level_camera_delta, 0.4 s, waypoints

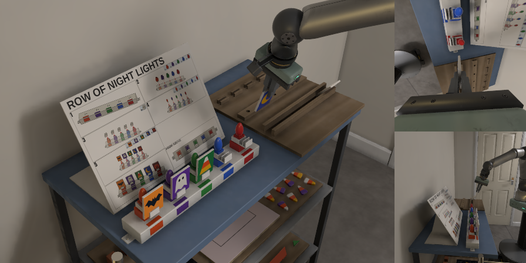R 181 620 987, -7 93 35, -68 -30 66, 5. Base. Camera 1703, 0 61 80, 100 0 0

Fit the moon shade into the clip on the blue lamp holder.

R425529442484499485495 B500500500
